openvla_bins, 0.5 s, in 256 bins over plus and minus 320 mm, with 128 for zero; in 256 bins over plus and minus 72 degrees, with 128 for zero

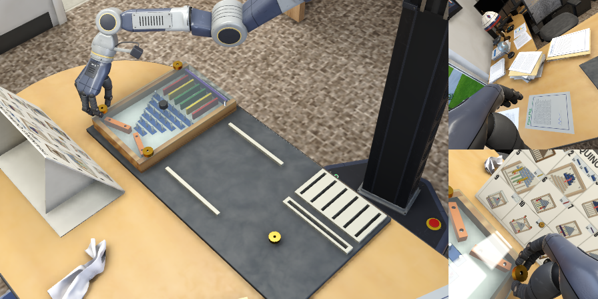R -329 -112 1589, 4 65 76, -56 65 -52, 23, tips 15 26 124, 24 65 126, 6 64 125, -10 40 66, -21 39 60. L 526 9 990, 4 65 76, 58 -64 51, 96, tips 15 12 123, 21 -106 124, 4 -106 125, -13 -107 122, -28 -104 102. Base. Camera 1189, -4 -65 -76

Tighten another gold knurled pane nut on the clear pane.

128 128 128 128 128 129 14 128 134 127 127 126 127 128 126 127 128 128 127 128 128 126 128 128 128 128 128 128 255 128 128 128 128 128 128 128 128 128 128 128 128 128 128 128 128 128 128
